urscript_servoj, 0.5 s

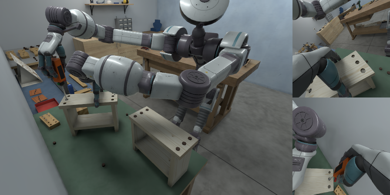R joints 129 63 -80 91 90 -72 8, 798 -385 374, 0 0 -100, 93 36 0, 36, tips 18 31 152, 30 87 154, 6 89 154. L joints 114 -1 -77 65 114 -85 -67, 681 -278 219, 0 -1 -100, 67 74 -1, 119, tips 21 14 152, 30 -130 153, 6 -130 155. Torso joints 420. Base. Camera 1047 360 646, -65 -54 -53, -64 77 0
servoj([2.2453, 1.1003, -1.3973, 1.5940, 1.5723, -1.2627, 0.1467]) # right
rq_move(177) # right
set_thumb([0.018, 0.031, 0.152]) # right
set_index([0.030, 0.087, 0.154]) # right
set_middle([0.006, 0.089, 0.154]) # right
servoj([1.9875, -0.0100, -1.3394, 1.1332, 1.9927, -1.4795, -1.1611]) # left
rq_move(0) # left
set_thumb([0.021, 0.014, 0.152]) # left
set_index([0.030, -0.130, 0.153]) # left
set_middle([0.006, -0.130, 0.155]) # left
set_torso([0.420])
set_base([0.000, 0.000, 0.0000])

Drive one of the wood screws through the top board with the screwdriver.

servoj([2.2361, 1.1019, -1.4025, 1.5970, 1.5643, -1.2549, 0.1551]) # right
rq_move(209) # right
set_thumb([0.025, 0.053, 0.147]) # right
set_index([0.030, 0.075, 0.152]) # right
set_middle([0.006, 0.078, 0.150]) # right
servoj([1.9876, -0.0131, -1.3397, 1.1264, 1.9930, -1.4813, -1.1642]) # left
set_thumb([0.022, 0.014, 0.152]) # left
set_base([0.000, 0.000, 0.0001])
